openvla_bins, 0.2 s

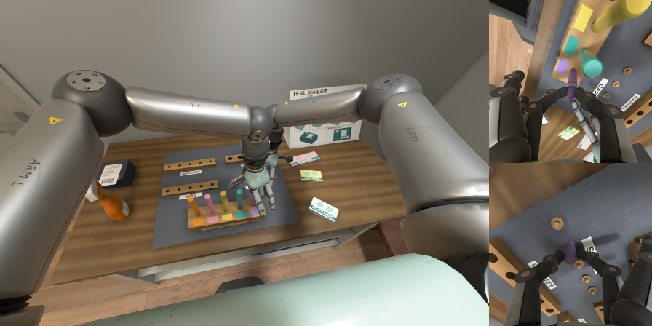R 98 44 802, -2 66 75, -17 74 -65, 17, tips 0 -18 145, 23 102 129, 0 16 147, -23 102 129. L 37 107 631, 4 67 74, -50 -63 59, 7, tips 0 14 144, 23 -77 145, 0 -10 146, -23 -77 146. Base. Camera 714, 0 -63 -78

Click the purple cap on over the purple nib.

128 128 128 128 128 128 0 128 136 124 128 123 132 128 117 124 128 123 133 128 128 128 128 128 128 0 128 128 128 128 128 128 128 128 128 128 128 128 128 128 128
